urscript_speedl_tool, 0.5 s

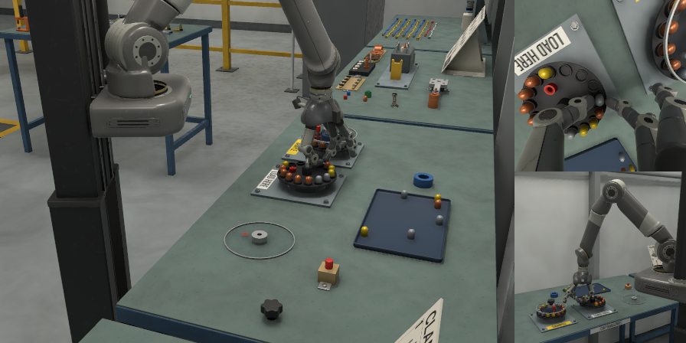R 173 601 1445, 4 100 3, 78 -5 62, 19, tips 0 -22 175, 30 96 176, 0 20 177, -30 96 175. Base. Camera 666, 0 41 91, 100 0 0

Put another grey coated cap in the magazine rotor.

speedl(in_tool([-0.114, -0.017, -0.081, -0.01, 0.02, -0.23]), a=5)
rq_move(201)
set_thumb([0.000, -0.004, 0.002])
set_index([0.000, 0.042, -0.029])
set_middle([0.000, 0.002, 0.002])
set_ring([0.000, 0.042, -0.029])
set_base([0.000, 0.000, 0.000])
